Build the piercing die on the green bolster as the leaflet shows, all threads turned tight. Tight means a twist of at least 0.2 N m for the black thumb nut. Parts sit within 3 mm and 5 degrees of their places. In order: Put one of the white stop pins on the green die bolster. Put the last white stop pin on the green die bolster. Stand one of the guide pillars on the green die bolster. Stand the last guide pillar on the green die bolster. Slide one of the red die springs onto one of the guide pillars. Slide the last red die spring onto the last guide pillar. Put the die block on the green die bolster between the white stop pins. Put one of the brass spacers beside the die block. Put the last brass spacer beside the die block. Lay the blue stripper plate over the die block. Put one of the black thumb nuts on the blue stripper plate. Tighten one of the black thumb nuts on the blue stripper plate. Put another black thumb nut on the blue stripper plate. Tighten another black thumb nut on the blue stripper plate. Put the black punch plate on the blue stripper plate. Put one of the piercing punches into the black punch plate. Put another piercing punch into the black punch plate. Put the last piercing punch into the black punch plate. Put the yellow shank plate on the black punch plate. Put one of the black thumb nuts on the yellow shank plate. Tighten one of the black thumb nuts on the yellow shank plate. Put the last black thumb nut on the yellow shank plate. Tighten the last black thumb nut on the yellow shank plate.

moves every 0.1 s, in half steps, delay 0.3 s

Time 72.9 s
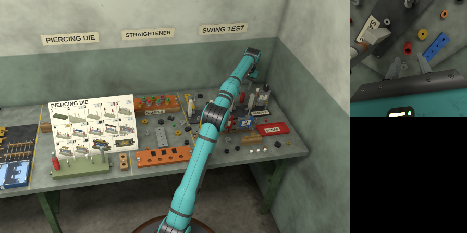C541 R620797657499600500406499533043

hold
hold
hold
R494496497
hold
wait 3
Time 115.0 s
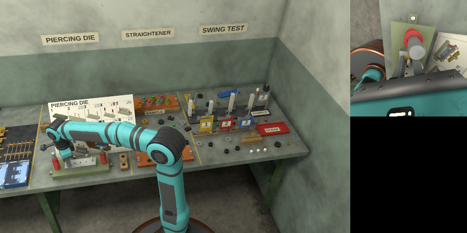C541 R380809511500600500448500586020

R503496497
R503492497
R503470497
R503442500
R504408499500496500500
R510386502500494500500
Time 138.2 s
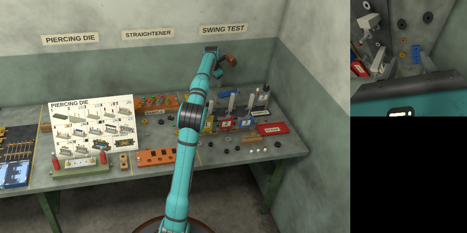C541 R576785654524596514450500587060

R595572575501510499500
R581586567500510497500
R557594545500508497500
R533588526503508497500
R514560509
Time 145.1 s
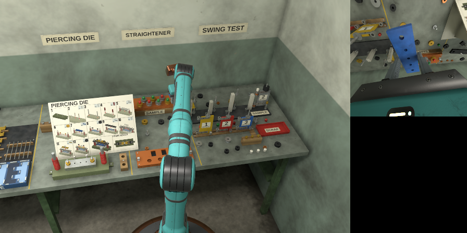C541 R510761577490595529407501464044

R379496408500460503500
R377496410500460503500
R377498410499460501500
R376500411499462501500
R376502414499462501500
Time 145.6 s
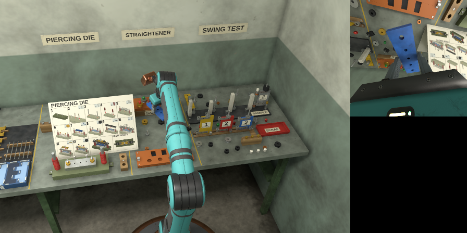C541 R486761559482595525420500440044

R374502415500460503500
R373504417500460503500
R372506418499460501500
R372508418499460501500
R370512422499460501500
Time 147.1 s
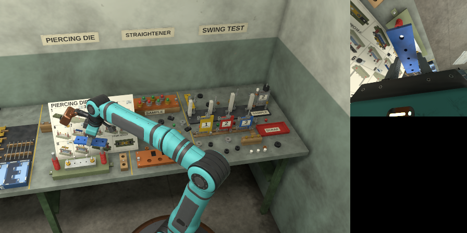C541 R408774515470595502492500400044

R466594502499470501500
R486562503
R496530501501490501500
R500508500
hold
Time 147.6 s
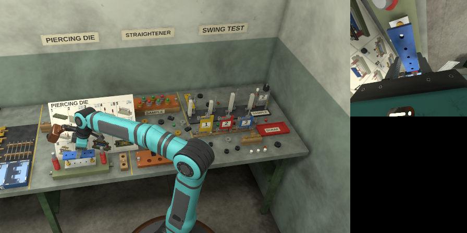C541 R394794513470595494517499401044

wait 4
R504494499
hold
hold
hold
R503496500
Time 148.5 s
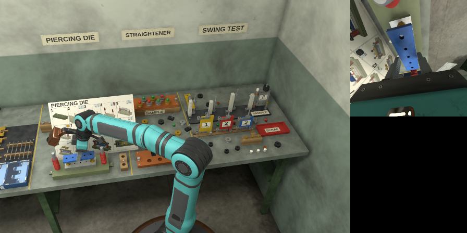C541 R393797513470595494519500402044

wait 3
R503496497500500497500
R504500499
R501504499
R503508500
R501510499
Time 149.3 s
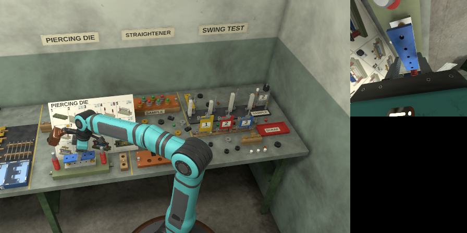C541 R394797514471595494519500402044

R503510497
R503508497
R504508499
R504510499
R501510499
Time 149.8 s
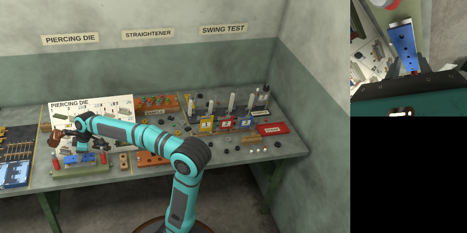C541 R394800514471596494519500402044

R501510499
R501508499
R503504500
hold
R501496499
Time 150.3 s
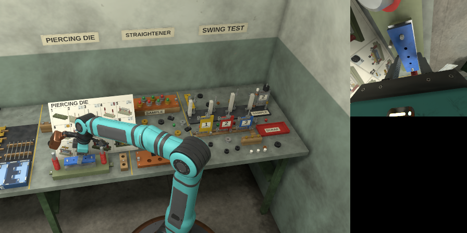C541 R394803514471596494519499402044

hold
R503496497
hold
R506496497
R504498499
R504502499
R503508500
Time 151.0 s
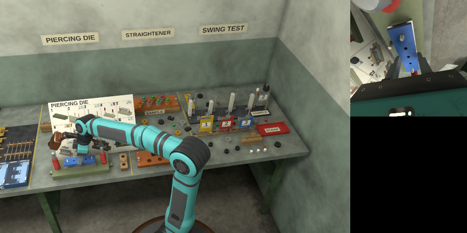C541 R394804514471596494519500402044

R501510499
R503494500
R504494499
hold
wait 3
R504494499
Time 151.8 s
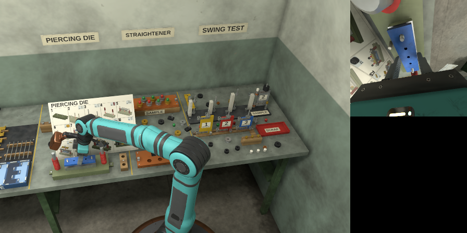C541 R394804514471596494519500402044

hold
R501494499
hold
R503496497
hold
R506496497
R504496499
hold
R503496500
hold
R501496499
R503498497
R503500497
R503504497
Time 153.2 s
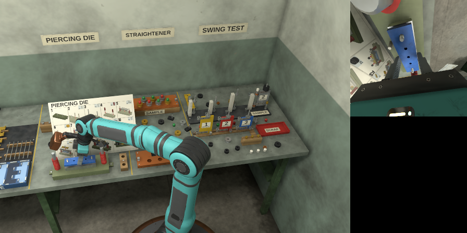C541 R394804514471595494519499402044

hold
hold
hold
R504500499
R503500497500500497511
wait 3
R503492500
R503470500
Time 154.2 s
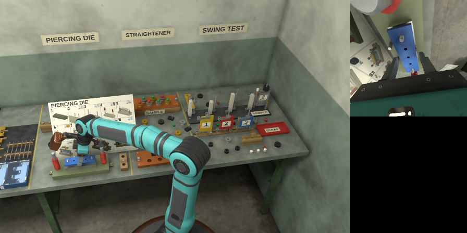C541 R394804513472596494519500402055

R503440500
R510406502501500499500
R523384503502500496500
R545376509500500494500
R569384517500500494500
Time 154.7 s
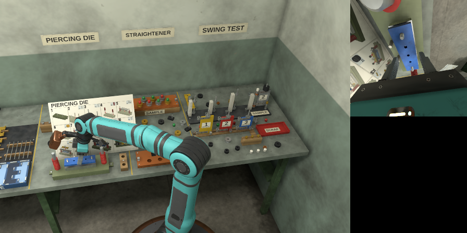C541 R394801514472596494519499402055

R597404526502500493500
R618428531
R631452535502500493500
R636470535502502493487
R641484537502500493500
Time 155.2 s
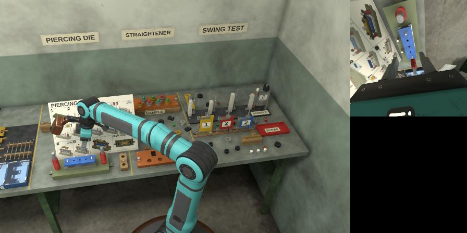C541 R403778516475597494519499402055

R642494535502500493500
R644500537502500493500
R642506535502500493500
R642512535503500492500
R642516535503500492500
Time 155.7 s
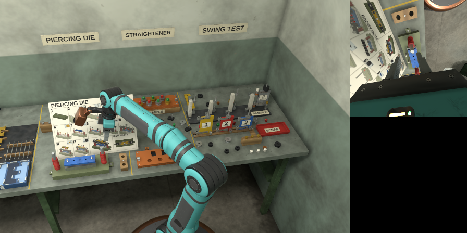C541 R430772524479598495519499402042

R642520535503500492500
R642522538502500493500
R641524537502500493500
R641528537500500492500
R641530537502500490500
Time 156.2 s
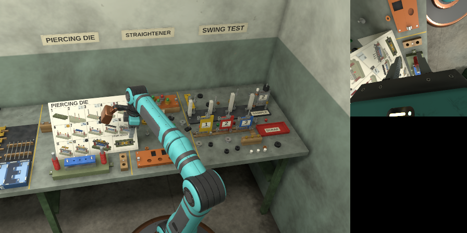C541 R459774531483598496519500402042

R641532537
R639534535503500492500
R639536535503500492500
R639538535502500490500
R638540537
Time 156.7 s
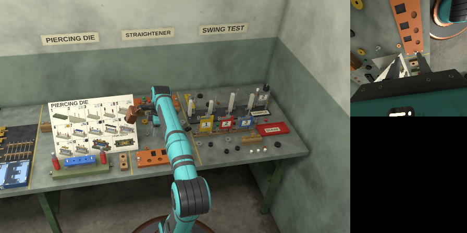C541 R487779539487599497519499402042

R638542537502500490500
R638544537
R636544535503500492500
R636548535503500492500
R635550534502500490500
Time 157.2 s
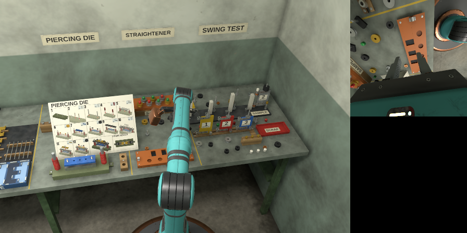C541 R515787546491600498519499402042

R635554534
R632560534500500492500
R625566532502500493500
R603568526502500493500
R576566519502500493500
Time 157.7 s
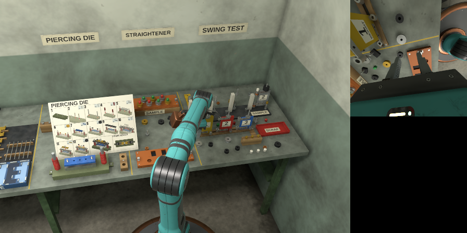C541 R542796553495600499519500402042

R544548511
R521528505
hold
hold
hold
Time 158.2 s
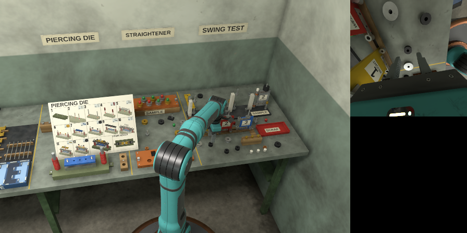C541 R561809559499600499519499402042

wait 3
R497498497
hold
R497498497
hold
hold
R496518498
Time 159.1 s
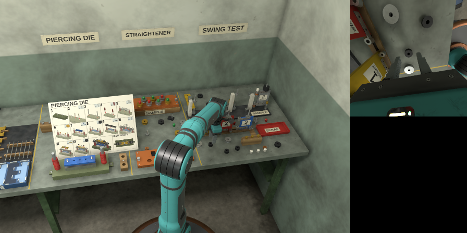C541 R562811559500600499519499402042

R493538498
R493554498
R496556498
R497540497
R500522497
R500508497
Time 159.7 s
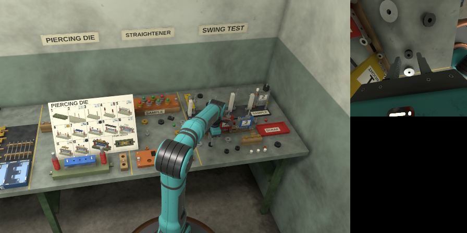C541 R561815559500600499519499402042

hold
hold
R499498499501502501460
R499498499501502501460
R499498499500500500460
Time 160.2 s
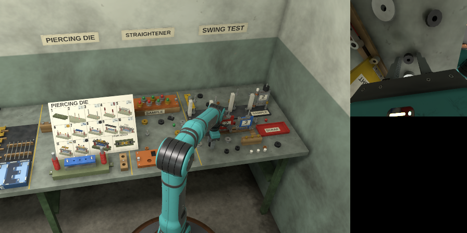C541 R561821559500600499519499402042

R499498499500500500475
hold
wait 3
R497466497501494499500
R490432496501488499500
R468402489500478500500
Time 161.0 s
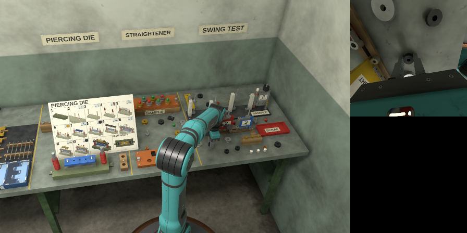C541 R561821559499600500519500402024

R441392482500470500500
R411396474500464500500
R389408468500460500500
R375422465500460500500
R369432462499460501500
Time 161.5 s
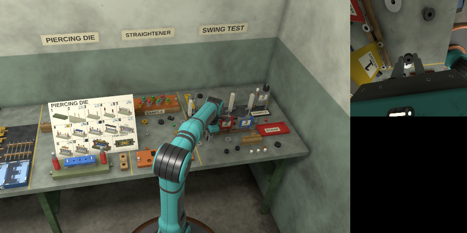C541 R555807557500600500531500405024

R366440462499458501500
R364444462500458503500
R364448462500458503500
R362450460500458503500
R359454460500460503500
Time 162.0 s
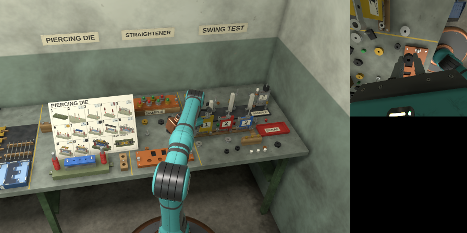C541 R530792551501600500557499418024

R359456460500460503500
R359458460500458503500
R359462460499458501500
R357464460499458501500
R357466460499458501500
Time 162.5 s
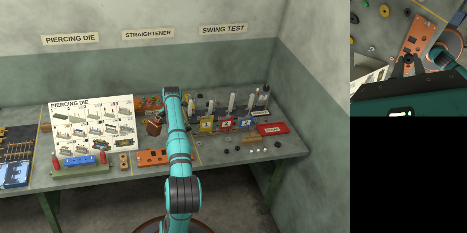C541 R502782543500600500578500437024

R355466459500458503500
R355468459500458503500
R355472459500460503500
R355474459500460503500
R354478460499460501500
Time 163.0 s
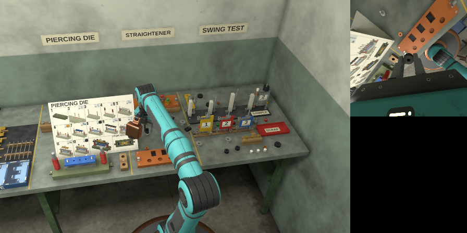C541 R474775536501600500593499463024

R352480459499458501500
R352484459499458501500
R352486459500458503500
R352490459500458503500
R352494459499458501500
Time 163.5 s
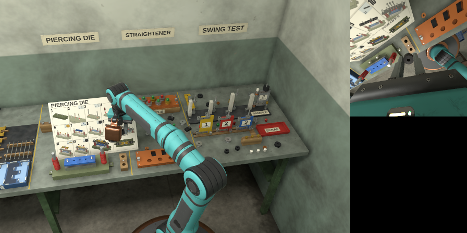C541 R444770528501600500600499490024

R352500459499458501500
R352508459499460501500
R354516460499460501500
R357528460499460501500
R364548462499458501500
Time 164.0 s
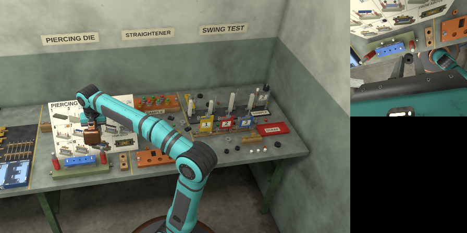C541 R415769520501600500598499520024

R375570465500458503500
R400596471500458503500
R427616479501460501500
R458618488500464500500
R479606492500470500500
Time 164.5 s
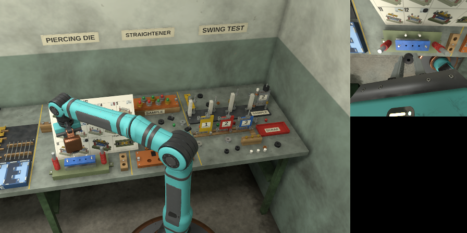C541 R387777513500600500588500547024

R494570497499480501500
hold
hold
hold
hold
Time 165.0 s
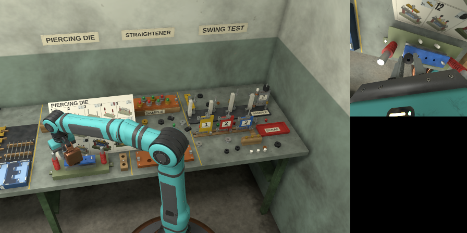C541 R380798511500600500576500565024

R501498499
hold
hold
R503496497
hold
R504496499
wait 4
R502500496
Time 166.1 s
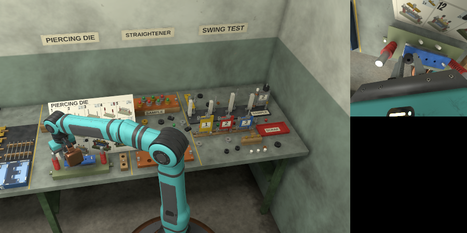C541 R380799511500600499576501565024

R502502496501498499500
R502504496
R503508497
R503510497500500500500
R503512497
R501512499
R501512499
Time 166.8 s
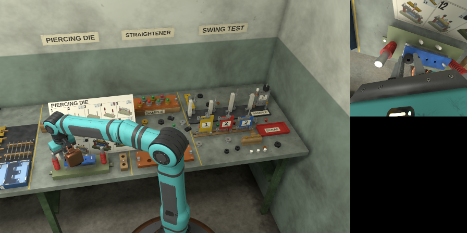C541 R380800511500600500575500566024

hold
hold
hold
R501500499500544500500
R501500499500588500500
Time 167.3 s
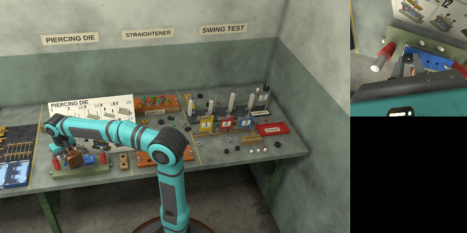C541 R380802511500600500575500566024

R501500499500624500500
R501500499500638500500
R501500499500642500500
R501500499500644500500
R501500499501644501500
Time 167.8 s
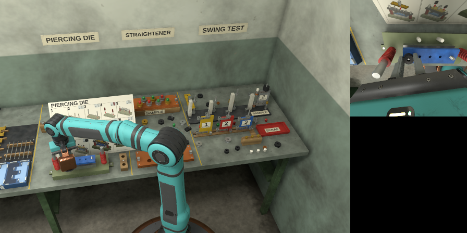C541 R380802511500600500594500534024

R501500499501644501500
R501500499503642500500
R501500499500642500500
R501500499500644500500
R501500499501644501500
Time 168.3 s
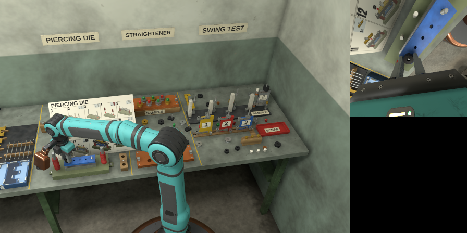C541 R380802511500600500579499439024

R501500499503644500500
R501500499503644500500
R503500500501644499500
R503500500501644499500
R503500500501644499500
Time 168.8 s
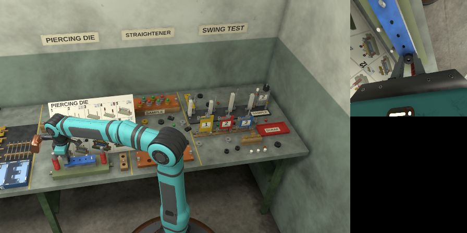C541 R380803511500600499492499400024

R503500500501644499500
R503500500501642499500
R503500500501642499500
R503500500501644499500
R503500500501644499500
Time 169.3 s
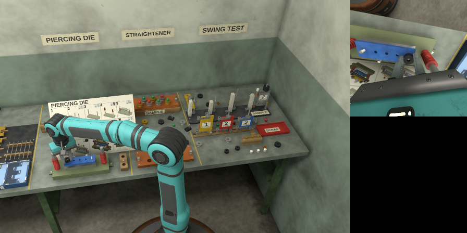C541 R380803511500600499411500454024

R503500500501644499500
R503500500501644499500
R501500499501644499500
R501498499499642499500
R501500499499642499500
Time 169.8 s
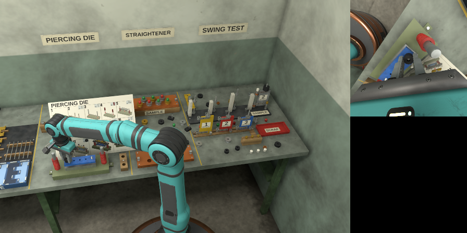C541 R380803511500600500413500550024

R501500499500636500500
R501498499500600500500
hold
hold
hold
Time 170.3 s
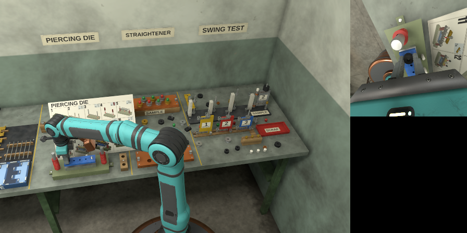C541 R380803511500600500494500600023

hold
hold
R501498499500454500511
R501498499500408500500
R501498499500372500500
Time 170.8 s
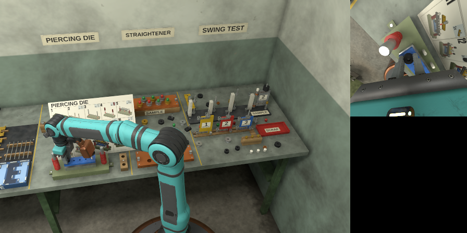C541 R380803511500600500519500598023

R501496499500358500500
R501496499500354500500
R501496499500352500500
R503496497500352500500
R503496497501352501500
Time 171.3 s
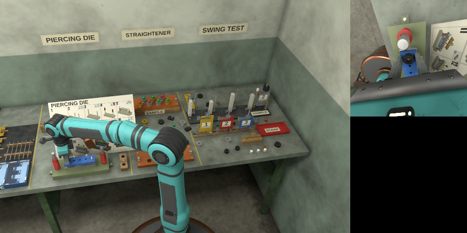C541 R380803511500600500461500592034

R504498499500352503500
R503498500499352501500
R503498500499352501500
R501498499500352500500
R501496499500352503500
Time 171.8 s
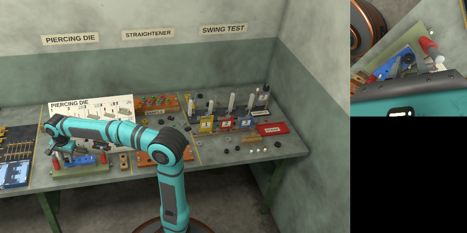C541 R380803511501600500401501512034

R501496499500352503500
R501496499499352501500
R501498499500352500500
R501498499500352500500
R501498499499352501500
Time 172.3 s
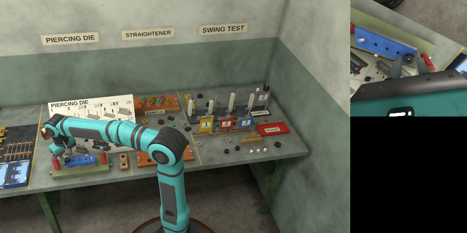C541 R380803511500600500440500420034

R503496497499352501500
R504498499499352501500
R501498499500352500500
R501498499500352500500
R501498499500352500500
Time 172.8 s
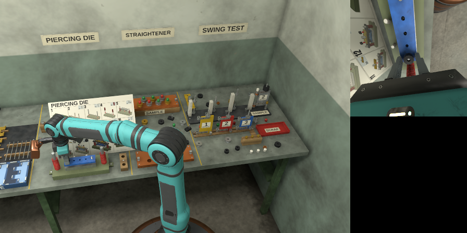C541 R380803511500600500539500408034

R501496499500352500500
R503496500499352499500
R501498499499368499500
R501498499499444499500
R501498499500534500477
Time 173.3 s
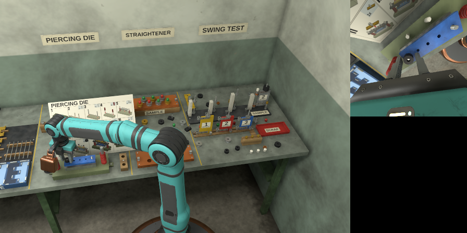C541 R380803511500600500599500488034

R501496499500604500500
R501498499500634500500
R503498497500644500500
R503498497501648501500
R501498499501648499500
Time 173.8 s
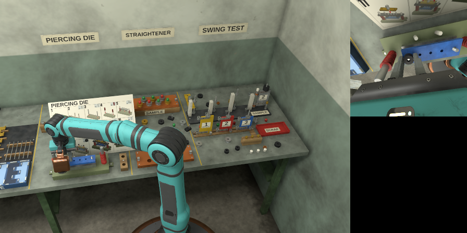C541 R380803511501600500599500513025

R501498499501648499500
R501498499501648499500
R501498499501648501500
R501498499501648501500
R501498499501648501500
